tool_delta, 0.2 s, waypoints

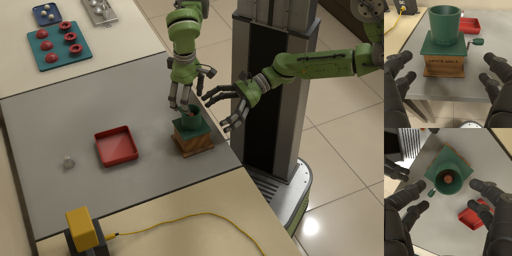R -50 1006 1103, 0 100 0, -42 0 -91, 64, tips 18 -40 147, 18 40 147, -18 40 147, -18 -40 147. L 32 1101 1143, -85 34 -40, -43 0 90, 106, tips 18 61 146, 18 -61 147, -18 -61 147, -18 61 147. Base. Camera 2002, -3 71 70, 100 4 0

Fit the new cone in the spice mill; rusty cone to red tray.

R502501505500500504501t500500500i500500500m500501500r500500500 L497498505500500500501t500500500i500500500m500500500r500500500
